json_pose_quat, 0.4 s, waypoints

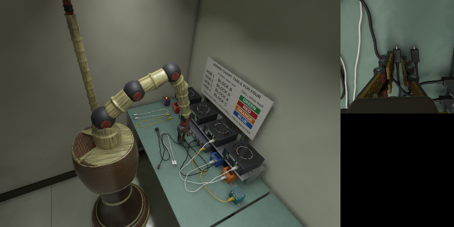R 578 105 31, -1 7 -100, 99 15 0, 15. Base. Camera 124 -779 1164, 27 71 -65, 95 -30 7
{"arm": {"position": [0.578, 0.105, 0.031], "rotation": [0.026, -0.650, -0.759, -0.022], "gripper": 0.015}, "base": [0.000, 0.000, 0.000]}

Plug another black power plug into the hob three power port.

{"arm": {"position": [0.568, 0.173, 0.071], "rotation": [0.130, -0.641, -0.748, -0.110], "gripper": 0.000}}
